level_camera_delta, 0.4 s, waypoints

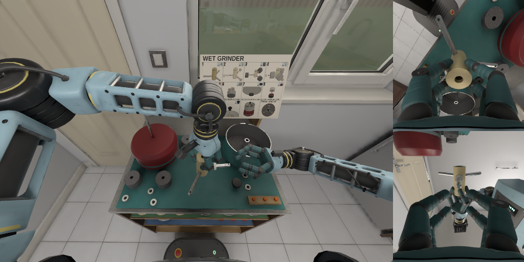R 157 406 235, -100 -4 -7, 7 0 -100, 31, tips 19 -23 131, 19 24 131, -19 23 131, -19 -23 131. L 21 373 222, -1 100 0, -67 -1 75, 18, tips 19 18 130, 19 -17 130, -19 -16 130, -19 16 130. Base. Camera 1443, 0 73 68, 100 0 0

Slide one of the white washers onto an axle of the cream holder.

R502500500500500500501t500501500i500500500m500499500r500501500 L502499500500500500485t498476489i505539474m504537475r504462475 B500516513
